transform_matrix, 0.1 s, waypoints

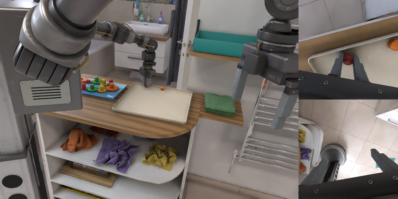R 477 -436 414, 0 0 -100, 0 -100 0, 110. L 555 586 23, 0 0 -100, 50 -87 0, 25. Base. Camera 140 -755 619, 28 85 -45, 96 -28 6
right matrix: 1.000 0.000 0.000 0.477 0.000 -1.000 0.000 -0.436 0.000 0.000 -1.000 0.414; gripper: 0.110
left matrix: 0.868 0.496 -0.001 0.555 0.496 -0.868 0.000 0.586 -0.001 -0.001 -1.000 0.023; gripper: 0.025
base: 0.000 0.000 0.000

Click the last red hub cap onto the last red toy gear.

right matrix: 1.000 0.000 0.001 0.476 0.000 -1.000 0.000 -0.437 0.001 0.000 -1.000 0.413
left matrix: 0.870 0.492 -0.002 0.530 0.492 -0.870 -0.001 0.593 -0.002 0.000 -1.000 0.065; gripper: 0.013
